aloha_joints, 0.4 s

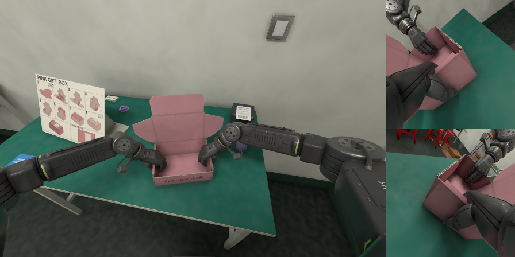R joints 72 34 -96 86 105 -50 -57, 486 -63 26, 1 -5 -100, -13 99 -5, 7, tips 13 30 104, 17 48 105, 3 51 104, -11 51 102, -23 50 91. L joints 59 53 -82 101 92 -49 -45, 456 156 26, 0 5 -100, -13 99 5, 9, tips 12 -33 103, 18 -51 104, 3 -56 104, -10 -56 102, -24 -53 92. Torso joints 729. Base. Camera 134 1 602, 70 0 -71, 0 -100 0
[1.026, 0.928, -1.434, 1.759, 1.608, -0.864, -0.787, 0.11, 0.012, -0.033, 0.103, 0.018, -0.051, 0.104, 0.003, -0.056, 0.104, -0.010, -0.056, 0.102, -0.024, -0.053, 0.092, 1.248, 0.597, -1.677, 1.503, 1.824, -0.871, -0.997, 0.09, 0.013, 0.030, 0.104, 0.017, 0.048, 0.105, 0.003, 0.051, 0.104, -0.011, 0.051, 0.102, -0.023, 0.050, 0.091, 0.729, 0.000, 0.000, 0.000]

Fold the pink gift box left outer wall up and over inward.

[1.007, 0.923, -1.405, 1.722, 1.679, -0.851, -0.862, 0.14, 0.012, -0.032, 0.104, 0.018, -0.052, 0.104, 0.003, -0.058, 0.104, -0.010, -0.058, 0.102, -0.024, -0.055, 0.092, 1.221, 0.604, -1.636, 1.464, 1.886, -0.885, -1.077, 0.12, 0.013, 0.028, 0.104, 0.017, 0.049, 0.105, 0.003, 0.053, 0.104, -0.011, 0.053, 0.102, -0.023, 0.052, 0.091, 0.729, 0.000, 0.000, 0.000]
